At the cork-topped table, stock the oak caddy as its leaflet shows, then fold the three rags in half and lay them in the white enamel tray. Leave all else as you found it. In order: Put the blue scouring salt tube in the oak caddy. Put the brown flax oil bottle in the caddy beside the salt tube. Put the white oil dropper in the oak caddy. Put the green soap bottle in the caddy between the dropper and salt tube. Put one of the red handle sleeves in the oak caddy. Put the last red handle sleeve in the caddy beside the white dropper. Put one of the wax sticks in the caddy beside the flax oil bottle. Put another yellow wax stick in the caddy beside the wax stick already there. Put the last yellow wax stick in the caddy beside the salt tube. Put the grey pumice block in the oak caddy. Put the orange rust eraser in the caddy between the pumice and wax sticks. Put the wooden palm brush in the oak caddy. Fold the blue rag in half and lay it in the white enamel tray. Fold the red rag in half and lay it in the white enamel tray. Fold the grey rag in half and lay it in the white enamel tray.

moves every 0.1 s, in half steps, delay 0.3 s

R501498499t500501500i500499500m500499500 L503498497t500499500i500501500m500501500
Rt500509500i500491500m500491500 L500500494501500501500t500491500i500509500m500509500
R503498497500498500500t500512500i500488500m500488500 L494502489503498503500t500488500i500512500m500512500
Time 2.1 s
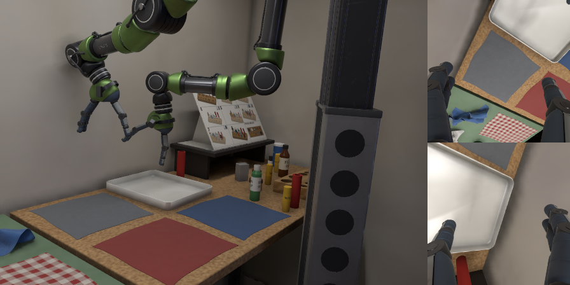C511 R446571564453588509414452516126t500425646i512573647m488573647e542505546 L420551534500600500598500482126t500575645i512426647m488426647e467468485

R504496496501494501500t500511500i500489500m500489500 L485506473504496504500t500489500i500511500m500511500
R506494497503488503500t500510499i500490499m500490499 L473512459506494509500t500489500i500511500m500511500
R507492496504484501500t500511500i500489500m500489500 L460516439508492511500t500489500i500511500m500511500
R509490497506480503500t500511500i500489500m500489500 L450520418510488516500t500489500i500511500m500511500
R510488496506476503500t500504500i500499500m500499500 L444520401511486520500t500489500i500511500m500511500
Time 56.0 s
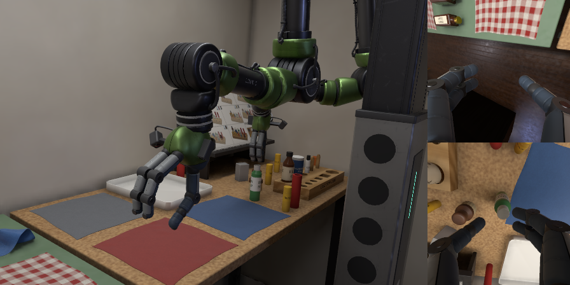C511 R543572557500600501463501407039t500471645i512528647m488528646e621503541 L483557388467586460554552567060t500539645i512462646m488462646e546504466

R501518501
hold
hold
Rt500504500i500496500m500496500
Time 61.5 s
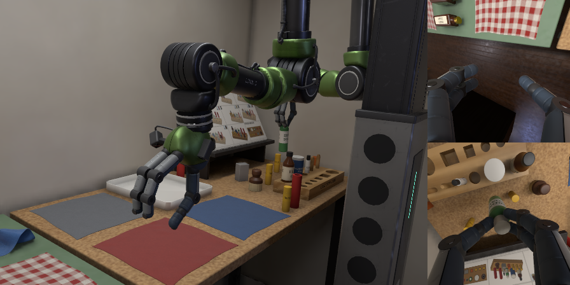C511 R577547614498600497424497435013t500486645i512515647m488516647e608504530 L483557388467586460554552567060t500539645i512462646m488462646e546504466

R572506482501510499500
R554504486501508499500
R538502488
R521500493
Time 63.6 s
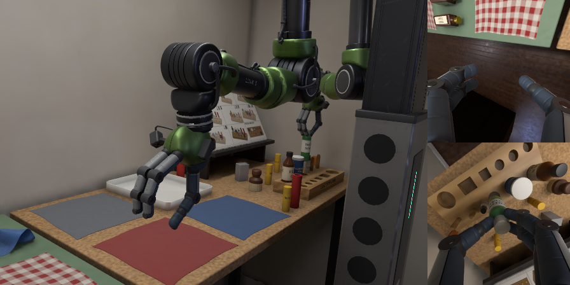C511 R597559612491599493411489456012t500486645i512515646m488516647e606504524 L483557388467586460554552567060t500539645i512462646m488462646e546504466

R501526499t500509496i500491496m500490495
R500514500
hold
hold
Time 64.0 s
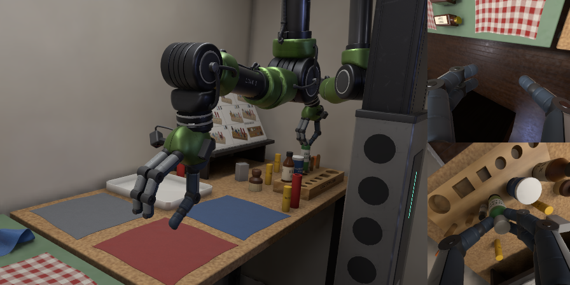C511 R597566612491599493411489456012t500486645i512515646m488516647e605504524 L483557388467586460554552567060t500539645i512462646m488462646e546504466

hold
hold
hold
hold
R501500499
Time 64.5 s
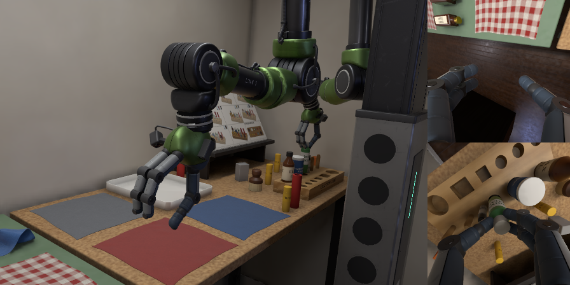C511 R597567612491599493411489456013t500485644i512515646m488516646e605504525 L483557388467586460554552567060t500539645i512462646m488462646e546504466

R503502497
R503504497
R501504499
R501506499
R500510500
R501512499
R501512499
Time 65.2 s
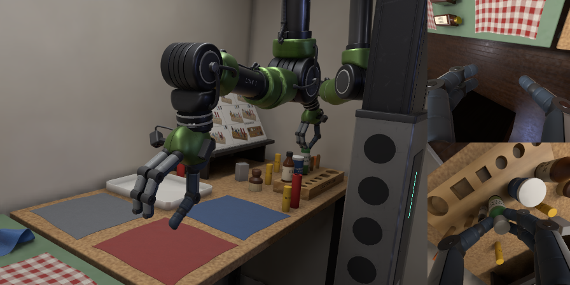C511 R597568612491599493411489456013t500485644i512515646m488516646e606504524 L483557388467586460554552567060t500539645i512462646m488462646e546504466

R501512499
R501512499
R501512501
R501512501
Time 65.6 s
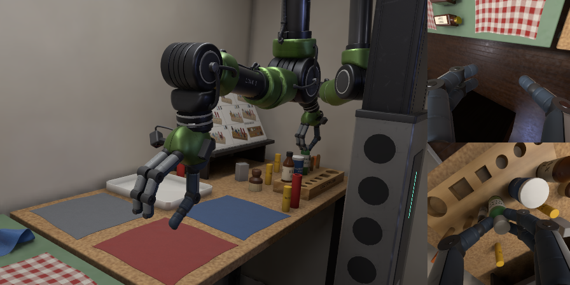C511 R597570612491599493411489456013t500485644i512515646m488516646e605504524 L483557388467586460554552567060t500539645i512462646m488462646e546504466

R500514500
R501514499
R501512499
R501512499
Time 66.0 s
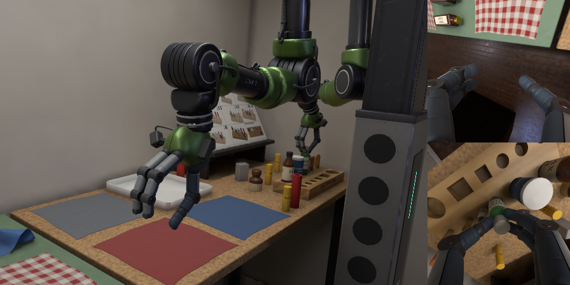C511 R597572612491599493411489456012t500485644i512515646m488516646e605504525 L483557388467586460554552567060t500539645i512462646m488462646e546504466

R501510499
R500510500
R500508500
R500506500
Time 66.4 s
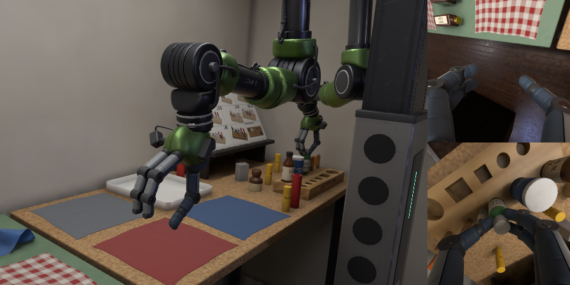C511 R597575612491599493411489456012t500485644i512515646m488516646e605504525 L483557388467586460554552567060t500539645i512462646m488462646e546504466

R501506499
hold
hold
R501502499
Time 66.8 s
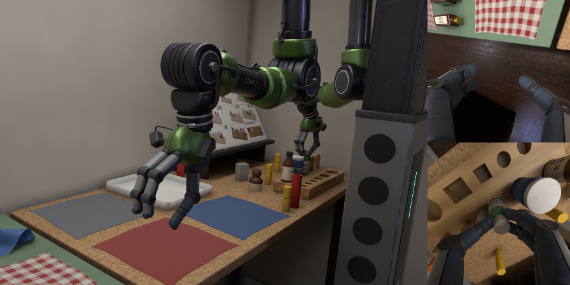C511 R597576612491599493411489456012t500485644i512515646m488516646e605504525 L483557388467586460554552567060t500539645i512462646m488462646e546504466

hold
R500498500
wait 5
R501500499t500505498i500495498m500494498
Rt500501500i500499500m500499500
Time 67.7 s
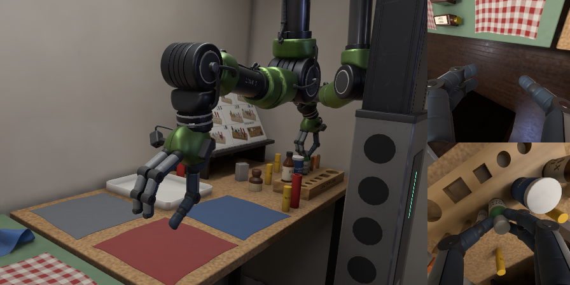C511 R597576612491599493411489456013t500486644i512515646m488516646e605504525 L483557388467586460554552567060t500539645i512462646m488462646e546504466

Rt500499500i500501500m500501500
Rt500498500i500503500m500503500
Rt500496500i500504500m500504500
Rt500493500i500507500m500506500
Rt500493501m500506500
Rm500503500
